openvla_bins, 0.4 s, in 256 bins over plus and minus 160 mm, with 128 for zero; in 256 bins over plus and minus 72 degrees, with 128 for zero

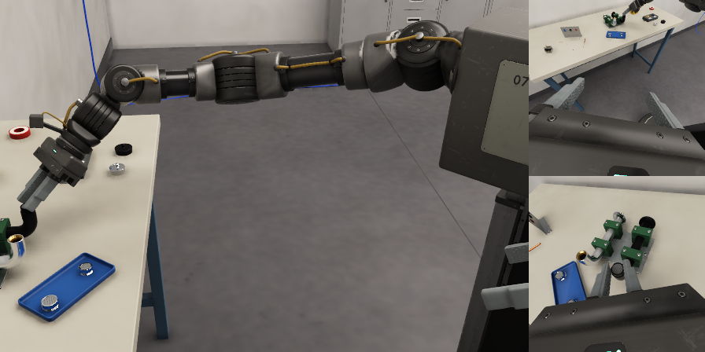R -452 47 1093, -60 79 -12, -65 -39 65, 23. L 268 108 629, -76 26 60, 54 -27 80, 110. Camera 717, 1 -85 -52

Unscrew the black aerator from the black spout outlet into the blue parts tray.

128 127 128 127 120 123 0 128 128 128 128 128 128 255
